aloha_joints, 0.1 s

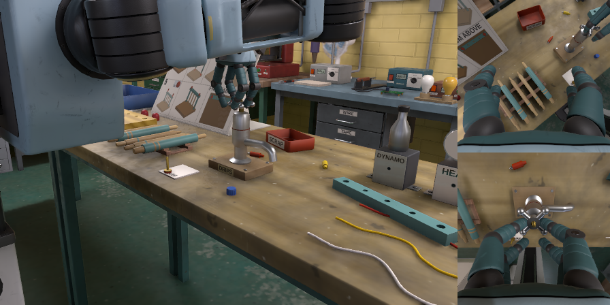R joints 98 25 -86 101 -82 96 -13, 427 -39 1024, 0 0 -100, 0 -100 0, 17, tips 19 -17 132, 19 16 132, -19 16 131, -19 -16 131. L joints 46 70 -14 135 92 -89 108, 415 209 1115, 46 -36 -81, -62 -79 0, 112, tips 19 66 131, 19 -66 131, -19 -66 131, -19 66 131. Torso joints 683. Base. Camera -170 -652 1174, 65 69 -30, 73 -68 1
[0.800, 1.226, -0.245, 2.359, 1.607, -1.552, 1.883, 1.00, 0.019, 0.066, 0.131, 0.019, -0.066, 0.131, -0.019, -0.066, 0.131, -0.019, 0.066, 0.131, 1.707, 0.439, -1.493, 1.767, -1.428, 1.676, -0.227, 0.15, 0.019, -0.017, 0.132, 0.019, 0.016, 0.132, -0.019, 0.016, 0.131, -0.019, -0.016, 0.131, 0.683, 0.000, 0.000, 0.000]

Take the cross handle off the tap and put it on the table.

[0.800, 1.225, -0.246, 2.359, 1.607, -1.552, 1.883, 1.00, 0.019, 0.066, 0.131, 0.019, -0.066, 0.131, -0.019, -0.066, 0.131, -0.019, 0.066, 0.131, 1.707, 0.439, -1.493, 1.767, -1.428, 1.675, -0.228, 0.02, 0.019, -0.015, 0.131, 0.019, 0.017, 0.131, -0.019, 0.011, 0.131, -0.019, -0.011, 0.131, 0.683, 0.000, 0.000, 0.000]
